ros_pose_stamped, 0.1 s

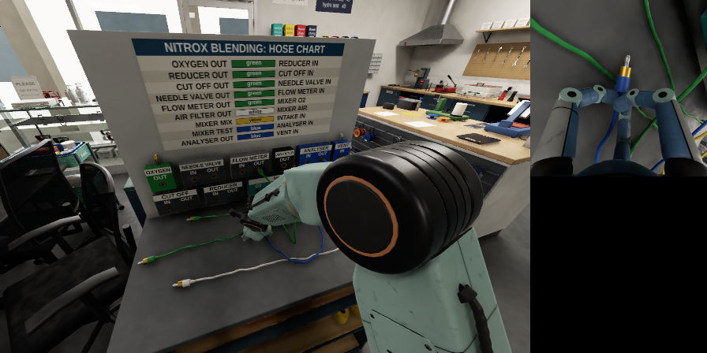R 559 61 11, 52 -12 -84, 23 -93 28, 0, tips 0 -9 132, 2 0 121, 3 9 132. Base. Head -17 32. Camera 69 183 562, 81 -25 -53, -30 -95 0
pose: {position: {x: 0.5594, y: 0.0615, z: 0.0106}, orientation: {x: 0.948, y: 0.150, z: 0.259, w: 0.105}}
gripper: {position: 0.0000}
thumb: {thumb_x: 0.0000, thumb_y: -0.0086, thumb_z: 0.1323}
index: {index_x: 0.0015, index_y: 0.0004, index_z: 0.1208}
middle: {middle_x: 0.0033, middle_y: 0.0094, middle_z: 0.1316}
base: {forward: 0.0000, left: 0.0000, turn_left: 0.000}
head: {pan: -0.303, tilt: 0.553}

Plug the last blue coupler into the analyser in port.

pose: {position: {x: 0.5563, y: 0.0614, z: 0.0146}, orientation: {x: 0.948, y: 0.150, z: 0.260, w: 0.105}}
thumb: {thumb_x: 0.0000, thumb_y: 0.0005, thumb_z: 0.1264}
index: {index_x: 0.0065, index_y: 0.0033, index_z: 0.1275}
middle: {middle_x: 0.0092, middle_y: -0.0047, middle_z: 0.1232}
